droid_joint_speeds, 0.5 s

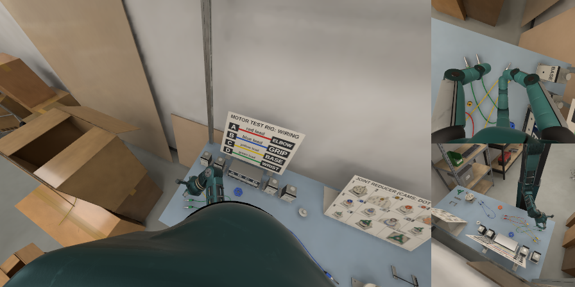R joints -21 -1 101 47 -107 44, 337 232 161, 22 43 -87, 92 -39 4, 17, tips 0 -34 152, 7 4 152, -7 4 152. Torso joints 845. Base. Camera 100 21 951, 57 17 -81, 29 -96 0

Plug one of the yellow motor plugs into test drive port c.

[0.48, 0.07, -0.53, 0.05, 0.16, -0.54, 0.90, 0.000, 0.000, 0.000, 0.000, 0.000, 0.000, 0.000, 0.000, 0.000, 0.000, 0.000, 0.000, 0.000]
